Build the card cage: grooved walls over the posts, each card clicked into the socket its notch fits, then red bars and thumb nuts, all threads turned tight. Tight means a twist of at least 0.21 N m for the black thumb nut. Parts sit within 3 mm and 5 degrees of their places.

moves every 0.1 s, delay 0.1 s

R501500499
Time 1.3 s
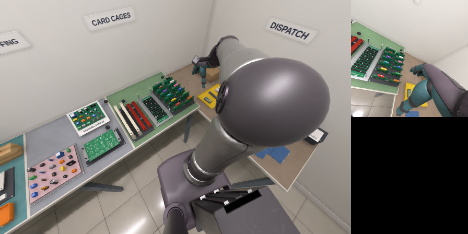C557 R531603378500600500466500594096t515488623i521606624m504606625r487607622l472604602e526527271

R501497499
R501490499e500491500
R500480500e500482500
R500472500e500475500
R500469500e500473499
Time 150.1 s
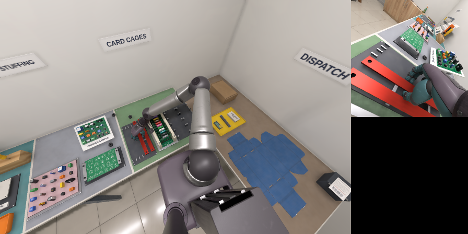C557 R435701336500600500412500452029t515525625i524569626m506569625r490540566l478539559e530599358

hold
Rt500506500i500494500m500495500
Rt500502500i500499500m500499500
Rt501508498i499496499m500496499r500500499
Rt501515495i499494498m500494497r500500497l501501498
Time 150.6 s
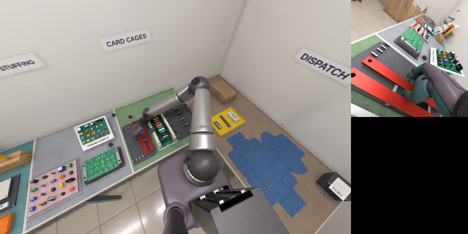C557 R435701336500600500412500452022t515528625i524565626m506565626r490540566l478539559e530599358

R501497499t502519494i499491497m500491496
R500487499r500500497l501501497
R500473499i499490497m500490496r500500497
R500455499r500500497l500500498
R502442500r500500497l500500498
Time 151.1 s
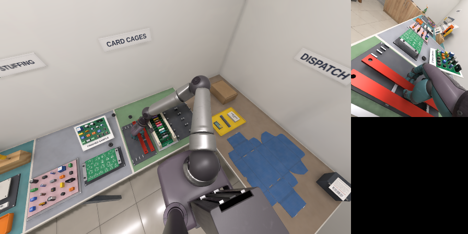C557 R435698336500600500412500452020t515530625i524564625m506565625r490540562l479540556e531597357

R509436503
R518440507r500501497l500501498e533471486
R535458515e546485487
R550477523e556499487
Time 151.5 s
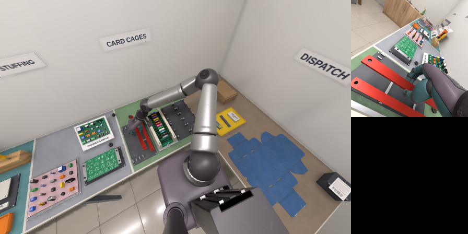C557 R437679337500600500412500452020t515529625i524564625m507565625r490540559l479540554e537585354

R562491529t502518494r500501498l500501498e562507485
R566497531e562511482
R567499531e559513479
R567500531i498491498r499501499e555512476
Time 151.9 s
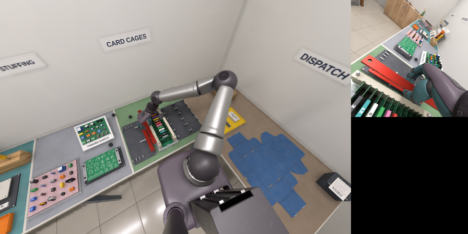C557 R454673346500600500412500452020t515530624i524564625m507565625r490542557l478542551e556586349

R564499530e550511475
R560500528e543510476
R545505521
R530510513
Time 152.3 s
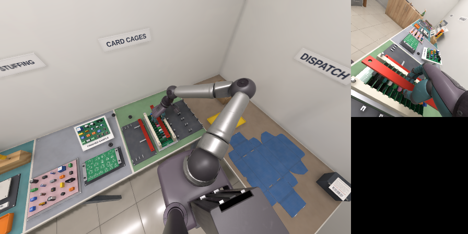C557 R475673356499600500412500452020t515530624i524564626m507565625r490542556l478542551e573589341

R515509506
R506506502
hold
hold
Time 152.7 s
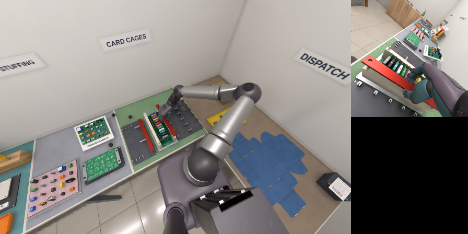C557 R483676360500600500412500452020t515530624i524564626m507565625r490542556l478542551e578592339

hold
R500502499502500501500
R500506499502500502500
R500508498
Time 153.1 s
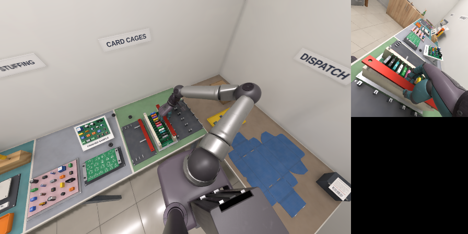C557 R483677360500600500412500452020t515530624i524564626m507565625r490542556l478542551e578592339

R500508499501501501500
R500507499
R500506499
hold
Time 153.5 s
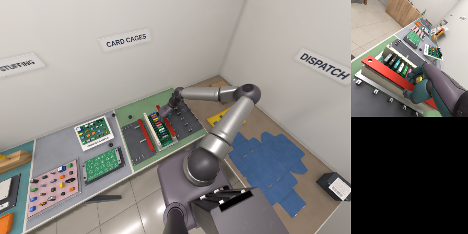C557 R482679360498600502412499453020t515530624i524564626m507565625r490542556l478542551e578594339

hold
hold
hold
R501502500
R502504500
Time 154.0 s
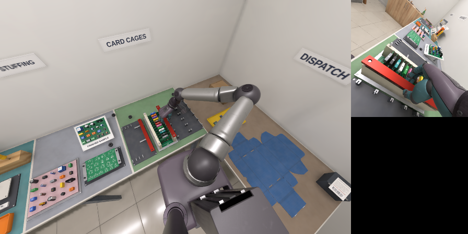C557 R483681360498600502412499453020t515530624i524564626m507565625r490542556l478542551e578594339

R501505500
R500503500
R499502499
R499501498
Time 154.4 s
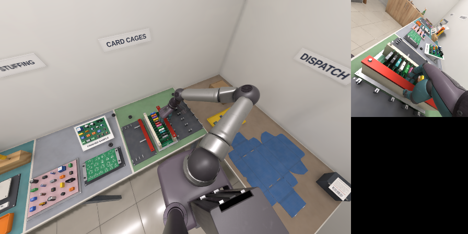C557 R483682360498600502412499453020t515530624i524564626m507565625r490542556l478542551e578595339

R500501497
R501500497
R502500499
R502501500
